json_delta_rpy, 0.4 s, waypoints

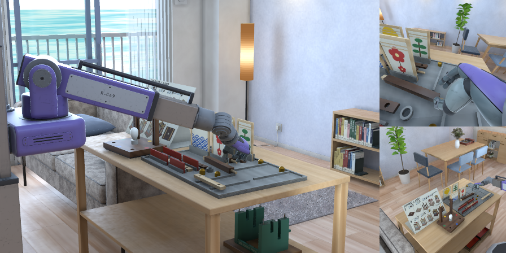R 711 -101 848, 6 52 -85, 99 -11 1, 30, tips 15 25 122, 23 70 123, 7 70 123, -8 32 79, -18 32 71. Base. Camera -514 -1709 1399, 53 82 -21, 84 -54 -1

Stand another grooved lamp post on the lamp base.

{"arm": {"position": {"x": 1.3, "y": -2.3, "z": -11.6}, "rotation": {"roll": 0.1, "pitch": -0.1, "yaw": -0.4}, "thumb": {"thumb_x": 0.0, "thumb_y": 0.0, "thumb_z": 0.8}, "index": {"index_x": 0.0, "index_y": -0.1, "index_z": 0.0}, "middle": {"middle_x": 0.0, "middle_y": 0.2, "middle_z": 0.1}, "ring": {"ring_x": -0.3, "ring_y": -0.1, "ring_z": -1.1}, "little": {"little_x": 0.0, "little_y": 0.6, "little_z": -0.4}}, "base": {"forward": 0.1, "left": -0.1, "turn_left": 0.0}}
